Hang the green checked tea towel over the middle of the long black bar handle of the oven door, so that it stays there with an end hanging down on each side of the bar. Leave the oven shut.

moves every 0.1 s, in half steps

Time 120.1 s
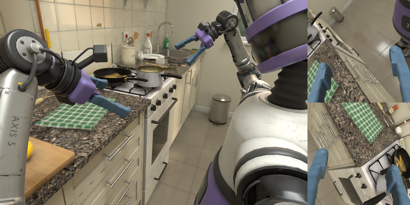C524 R531534466424565501466459585100e619561486 L478545366554555564559530425100e461571275

hold
hold
R497496503499502503500
R493492505496502506500
R490486508492504508500
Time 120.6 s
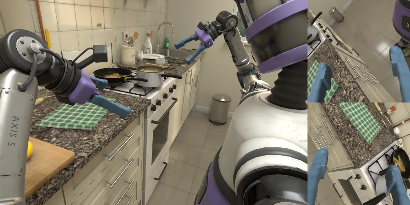C524 R530533467422562500468460586100e619561486 L478545366554555564559530425100e461571275

R488482514491506510500
R485476517489508515500e488510503
R480470519486510519500e484512504
R478464525484512520500e484506504
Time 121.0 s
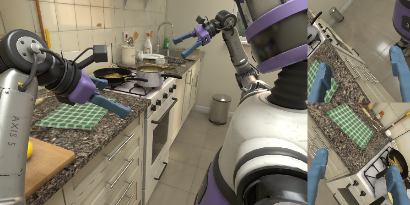C524 R526527471415553500479466591100e618563486 L478545366554555564559530425100e461571275

R477458527483512522500e484506504
R476452530480512526500e483512505
R473450533477512529500e478512505
R472444536477512529500e479512507
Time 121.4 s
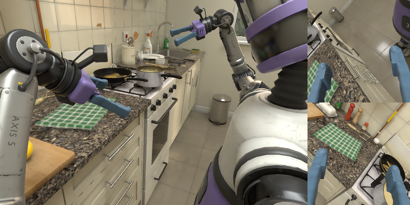C524 R521517478407536501493478597100e614564487 L478545366554555564559530425100e461571275

R472442536477512529500e473508507
R472442527477510529500e466510508
R473448513480506526500e460510508
R472456495483502520500e454508509
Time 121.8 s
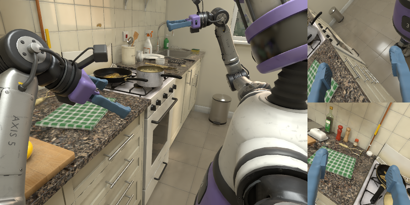C524 R515505483402518502501494600100e608565489 L478545366554555564559530425100e461571275

R469464472487498514500e445500508
R461474458488494507500e436496507
R439490458485492500500
R409516469478488490500
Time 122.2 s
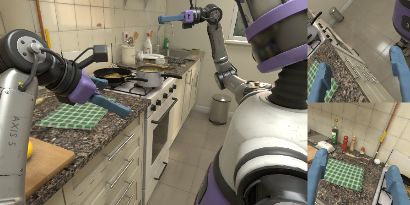C524 R503501474401515496497506600100e593564490 L478545366554555564559530425100e461571275

R384542477477486481500e419490497
R373560477479488476500e423486493
R377568471482490473500e426484490
R380572464488492471500e427478485 Le500498500
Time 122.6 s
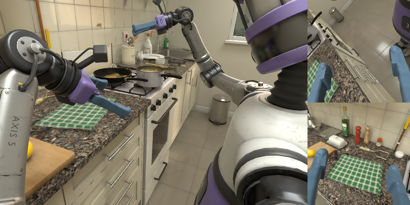C524 R476514468407533483490522597100e575561489 L478545366554555564559530425100e461571275

R387574459492494471500e428474483
R397574457497498471500e432472479 Le500500496
R406574457499500472500e435468475
R416570460504502472500e443464474
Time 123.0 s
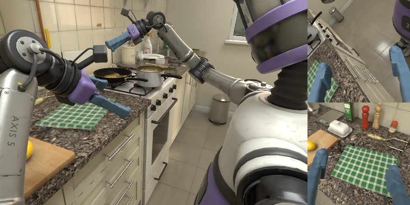C524 R453530458417553481494526596100e559555484 L478545366554555564559530425100e461570275

R427566466507504475500e447462472
R438560472510504478500e453464472
R448556479513506479500e457466470
R454548484514508481500e463464470
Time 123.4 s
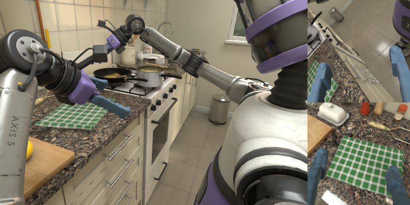C524 R440543452427567489502518598100e549547477 L478545366554555564559530425100e461570275

R461540490513508484500e469468472
R469532498512508488500e472472475
R475528502513508490500e477474477
R480520504514508492500e483476479
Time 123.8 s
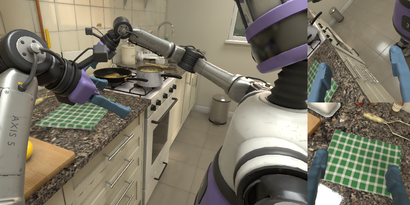C524 R433550451433575500509508599100e542540471 L478545366554555564559530425100e461570275

R484514504512508493500e485478480
R489510505508506494500e487486484
R491506504507504497500e493486488
R494504502
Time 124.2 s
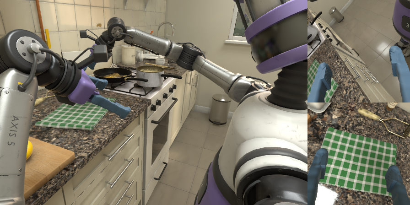C524 R431552452436577507513501599100e539536467 L478545366554555564559530425100e461570275

R498500501502502499500
hold
R500500500
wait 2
R493524503500500500496
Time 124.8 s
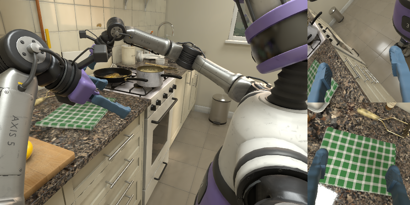C524 R431552452436577509513500599100e539536467 L478545366554555564559530425100e461570275

R485550506500498500489
R480568509
R478576509500500500484
R478578509
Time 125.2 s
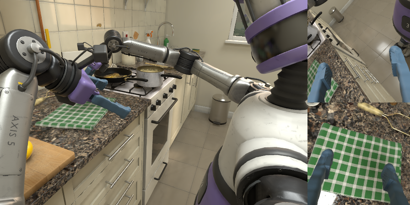C524 R427565454437577508513500599083e537542468 L478545366554555564559530425100e461570275

R478578509501500502493
R478580509
R477578507500498500495
R479572507
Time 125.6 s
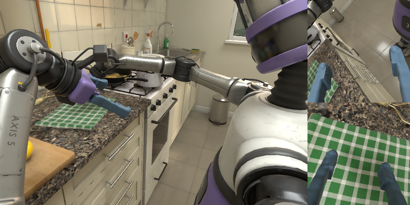C524 R422583456436577508512500599071e535551467 L478545366554555564559530425100e461570275

R482564508
R487548505
R494534500
R496526500
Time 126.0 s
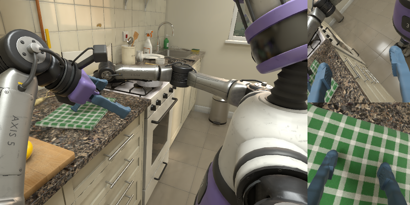C524 R419594457436577508512500599071e533556465 L478545366554555564559530425100e461570275

R496524502
R496524502
R496522502
R498516501500500500497
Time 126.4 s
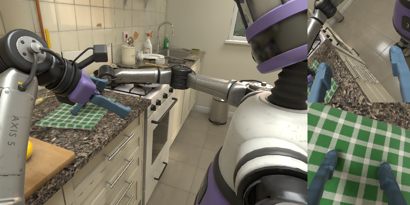C524 R418598457436576508512500599071e532558465 L478544366553555564559530425100e461570275

R500516500499500498508
hold
hold
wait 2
R501514502500500496490
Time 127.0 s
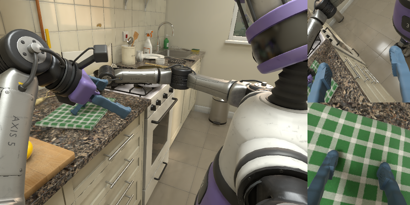C524 R418598457436576508512500599070e532558465 L478545366554555564559530425100e461570275

R501512502500500496490
R500512500500502494490
R501512502500502494490
R501512502500500494490
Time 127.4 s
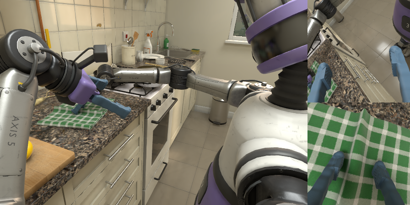C524 R418598457438578508512500599051e532558464 L478545366554555564559530425100e461570275

R501512502500500494490
R500512500500500494490
R500512500500500494490
R501512502500500494490
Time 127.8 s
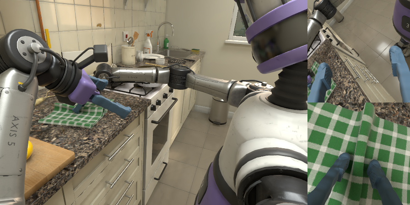C524 R418598457440580507512500599032e530557463 L478545366554555564559530425100e461570275

R501512502500500494490
R501512502500500494490
R500512500500500496490
R500510500498500496490
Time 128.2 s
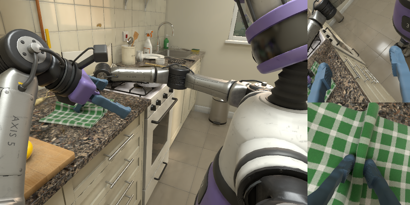C524 R418598457442581507512500599015e529557461 L478545366554555564559530425100e461570275

R501506502499500498492
R501484502499500498492
R501458502499502498494
R501436502500502500494
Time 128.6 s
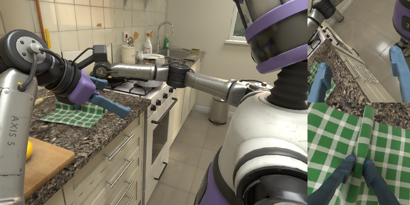C524 R418592457443582507513500599011e529555461 L478545366554555564559530425100e461570275

R504430500500500500494
R510426504
R516422508
R524412511
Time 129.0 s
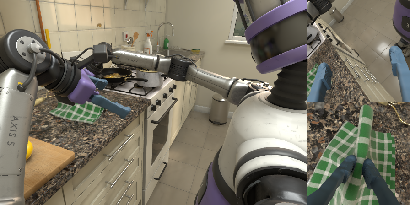C524 R420578458443582507512500599011e530547461 L478545366554555564559530425100e461570275

R531404513
R535404516
R534408518
R528424514
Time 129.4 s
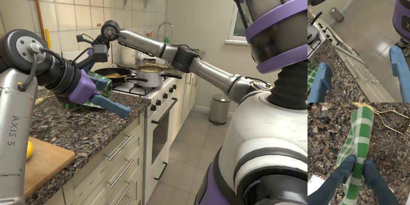C524 R427557462443582507512500599011e534538463 L478545366554555564559530425100e461570275

R519444509
R510470504
hold
hold
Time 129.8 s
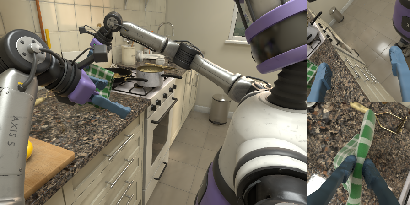C524 R430549463443582507512500599011e536534463 L478545366554555564559530425100e461570275

hold
hold
hold
hold
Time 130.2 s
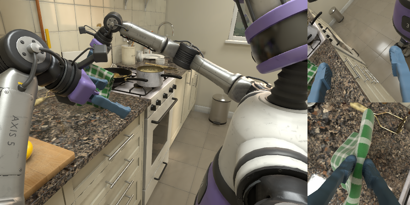C524 R430549463443582507512500599011e536534463 L478545366554555564559530425100e461570275

hold
hold
hold
hold
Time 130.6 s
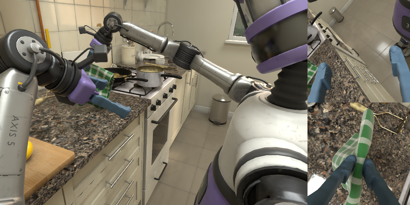C524 R430549463443582507512500599011e536534463 L478545366554555564559530425100e461570275

hold
hold
hold
hold
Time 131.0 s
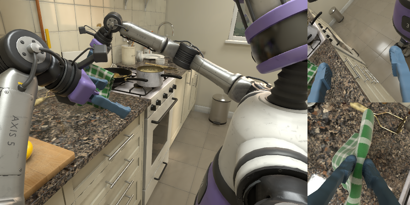C524 R430549463443582507512500599011e536534463 L478545366554555564559530425100e461570275

hold
hold
hold
hold
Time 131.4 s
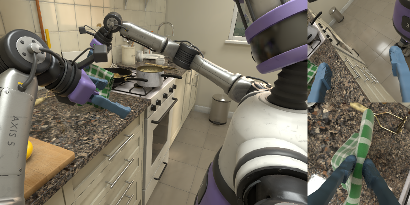C524 R430549463443582507512500599011e536534463 L478545366554555564559530425100e461570275

hold
hold
hold
hold
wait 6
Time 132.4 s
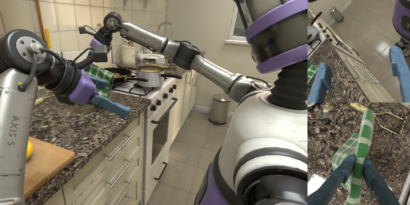C524 R430549463443582507512500599011e536534463 L478545366554555564559530425100e461570275

R523490512
R549480523
R571470535
R584466540e570488549
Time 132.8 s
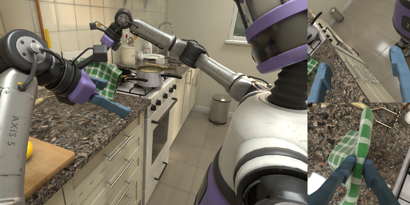C524 R442545469443582507512500599011e543534470 L478545366554555564559530425100e461570275

R591464542
R594464543
R592462544
R590462543
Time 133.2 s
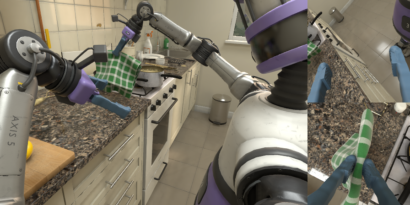C524 R462537478442581507512500599011e560533480 L478545366554555564559530425100e461570275

R591462542
R592462544
R592462544
R592462544
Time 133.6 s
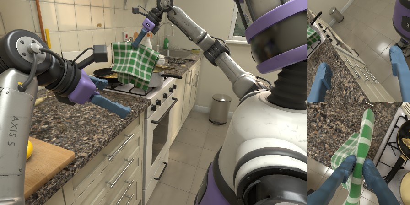C524 R482528488443582507512500599011e574533485 L478545366554555564559530425100e461570275

R590464544
R590464544500502500500
R590466549498506501500
R588470554497512503500
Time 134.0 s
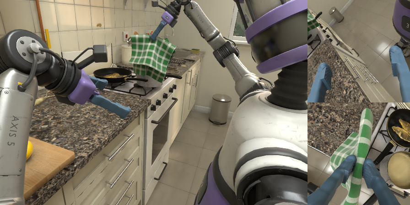C524 R499522497442581508514501599011e586535487 L478545366554555564559530425100e461570275

R586476559496522506500
R580482562495528509500
R571486561494532511500
R562492559494534511500e546514500
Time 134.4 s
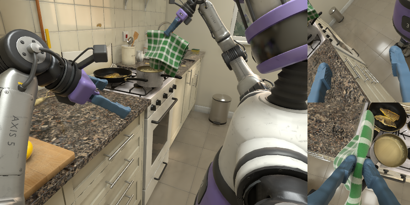C524 R517517511439578516533507594011e597538488 L478545366554555564559530425100e461570275

R553496554494534511500
R546498552494534511500
R541502550494536511500
R537504547494536511500
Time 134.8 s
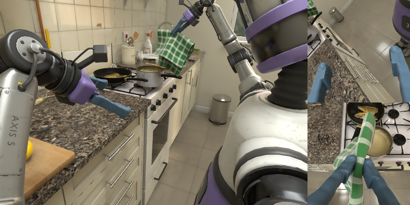C524 R529517524439573530558516580011e605541488 L478545366554555564559530425100e461570275

R535504546495534513500
R532504545493534514500
R529506544492534512500
R529506542494534511500
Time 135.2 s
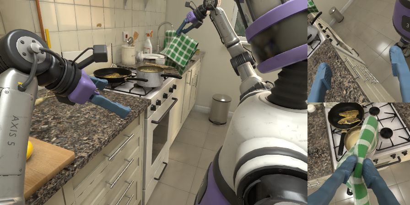C524 R535518533440570540573526564008e609545488 L478545366554555564559530425100e461570275

R529506542494534511500
R529506542495536513500
R529508544495536513500
R530508541494534511500
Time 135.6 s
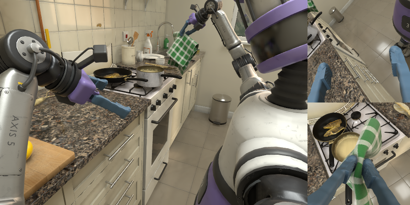C524 R542520543448566553585537538008e612547488 L478545366554555564559530425100e461570275

R530508541492534512500
R529510542492534512500
R529514544494534511500
R531518543494534511500
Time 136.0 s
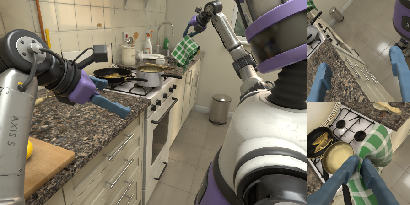C524 R549523553457565562588546513005e613548487 L478545366554555564559530425100e461570275

R530524541495536513490
R530530541495536513500
R531538543494534511500
R531550543492534512500
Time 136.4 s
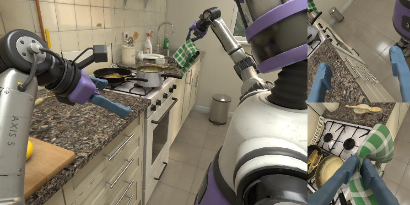C524 R555530562468565569583554487004e615551487 L478545366554555564559530425100e461570275

R528568540494532511500
R526586537496528510500
R520596526497520508500
R513602516497512503500
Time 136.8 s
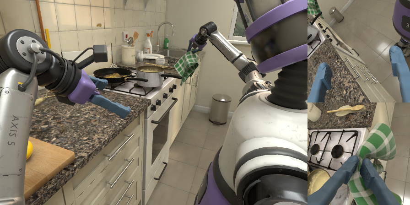C524 R560550570477566572575559470004e622556485 L478545366554555564559530425100e461570275

R506606508e539528484 Le501500502
R502608506
R502606504499500503500
R503606501
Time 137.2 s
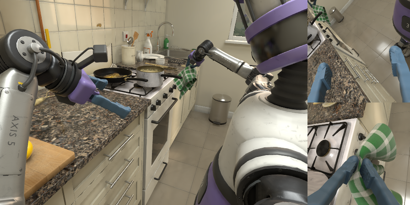C524 R561571571478566572575559469004e630561482 L478545366554555564559530425100e461570275

R501604502
R501600502
R503582501e507510495
R501558502
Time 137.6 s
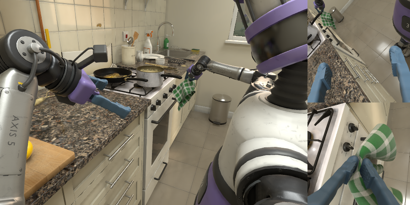C524 R561592571478566572575559469004e634563479 L478545366554555564559530425100e461570275

R500530500
hold
hold
hold
hold
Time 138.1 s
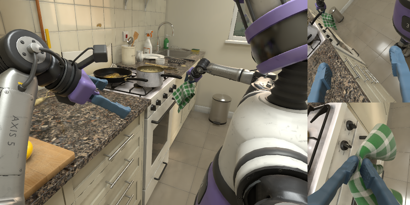C524 R561596571477566572575559469004e634563479 L478545366554555564559530425100e461570275

hold
hold
hold
hold
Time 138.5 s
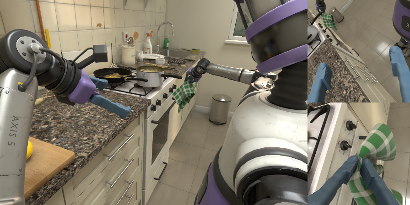C524 R561596571477566572575559469004e634563479 L478545366554555564559530425100e461570275

hold
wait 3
R499526503
R498554505
R495574509
